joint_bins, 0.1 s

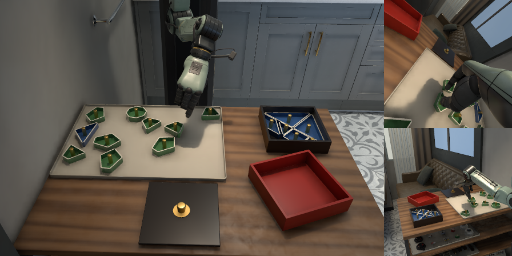R joints -27 -8 119 -29 -82 24, 489 101 99, 2 -21 -98, 100 -9 4, 11, tips 20 35 149, 21 77 150, 8 52 90, -13 48 80. Torso joints 726. Camera 1348 238 707, -78 -12 -62, -15 99 0

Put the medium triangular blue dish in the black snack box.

141 126 129 132 135 116 25 128 128 128 128 128 128 128 128 128 128 128 128 128
